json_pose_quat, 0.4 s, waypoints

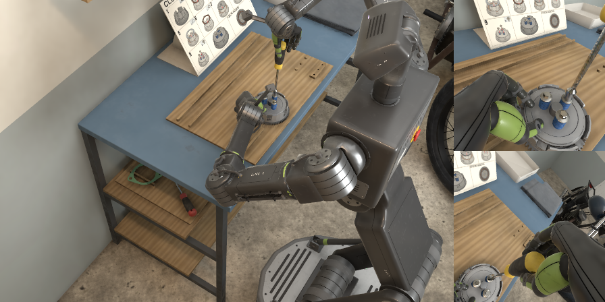R 423 -244 272, 1 0 -100, 22 -98 1, 22, tips 9 28 124, 21 64 125, 4 66 126, -12 58 122, -28 61 109. L 442 -182 57, -21 -61 -76, -94 33 -1, 11, tips 19 -28 124, 17 -64 125, 7 -44 73, -10 -41 65, -21 -39 59. Base. Camera -167 980 1434, 34 -53 -78, -84 -55 1
{"right": {"position": [0.423, -0.244, 0.272], "rotation": [0.003, 0.994, 0.110, 0.005], "gripper": 0.022, "thumb": [0.009, 0.028, 0.124], "index": [0.021, 0.064, 0.125], "middle": [0.004, 0.066, 0.126], "ring": [-0.012, 0.058, 0.122], "little": [-0.028, 0.061, 0.109]}, "left": {"position": [0.442, -0.182, 0.057], "rotation": [0.281, 0.541, -0.766, 0.203], "gripper": 0.011, "thumb": [0.019, -0.028, 0.124], "index": [0.017, -0.064, 0.125], "middle": [0.007, -0.044, 0.073], "ring": [-0.010, -0.041, 0.065], "little": [-0.021, -0.039, 0.059]}, "base": [0.000, 0.000, 0.000]}

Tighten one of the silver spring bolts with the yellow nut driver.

{"right": {"rotation": [0.003, 0.996, 0.093, 0.005], "gripper": 0.007, "thumb": [0.030, 0.061, 0.110], "index": [0.020, 0.047, 0.119], "middle": [0.004, 0.051, 0.120], "little": [-0.027, 0.061, 0.109]}, "left": {"position": [0.441, -0.180, 0.047], "rotation": [0.279, 0.546, -0.766, 0.194], "gripper": 0.013, "thumb": [0.016, -0.027, 0.124], "index": [0.016, -0.066, 0.125], "middle": [0.007, -0.044, 0.072], "ring": [-0.010, -0.041, 0.064], "little": [-0.021, -0.039, 0.058]}}
